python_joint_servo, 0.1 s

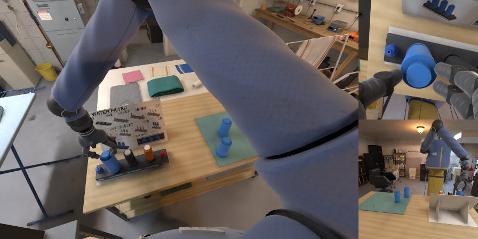R joints 113 -19 -129 98 -42 16 -79, 572 299 208, 0 0 -100, 26 -97 0, 47, tips 0 -35 177, 15 34 178, -15 34 178. Torso joints 913. Head -9 48. Camera 135 -12 887, 66 -11 -74, -16 -99 0
arm.servo_j([1.971, -0.339, -2.243, 1.703, -0.733, 0.277, -1.377])
arm.gripper.move(0.047)
arm.move_thumb(0.000, -0.035, 0.177)
arm.move_index(0.015, 0.034, 0.178)
arm.move_middle(-0.015, 0.034, 0.178)
torso.move(0.913)
head.move(-0.161, 0.835)

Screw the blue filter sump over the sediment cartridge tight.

arm.gripper.move(0.038)
arm.move_thumb(0.000, -0.031, 0.177)
arm.move_index(0.015, 0.030, 0.178)
arm.move_middle(-0.015, 0.030, 0.178)
head.move(-0.160, 0.833)
